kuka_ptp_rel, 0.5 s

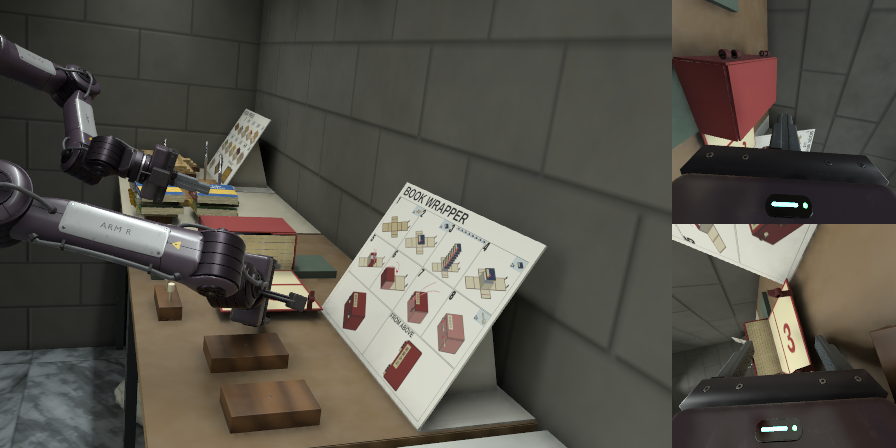R joints 37 34 -22 48 -63 19 -81, 650 -231 62, 49 79 -37, -19 -32 -93, 88. L joints 70 39 -115 113 57 -62 -36, 572 69 185, 96 -10 -26, 25 -3 97, 0. Torso joints 740. Base. Camera 364 -1248 457, 35 90 -24, 93 -34 11

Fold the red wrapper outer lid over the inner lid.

R: PTP_REL {A1 0.78, A2 -0.37, A3 -0.84, A4 -1.58, A5 -0.04, A6 0.65, A7 -0.70}
L: GRIP(0.1)
